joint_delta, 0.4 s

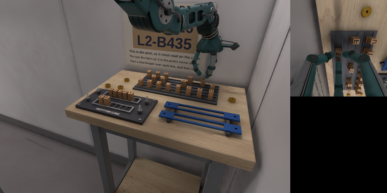R joints -1 42 51 -8 -54 -168, 667 1 71, 0 0 -100, -99 15 1, 25, tips 0 -21 153, 18 10 153, -18 10 153. Torso joints 770. Base. Camera 0 -308 354, 61 62 -50, 70 -71 -1

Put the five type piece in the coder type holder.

R499498500498505502499i500500500m500500500 B500500500
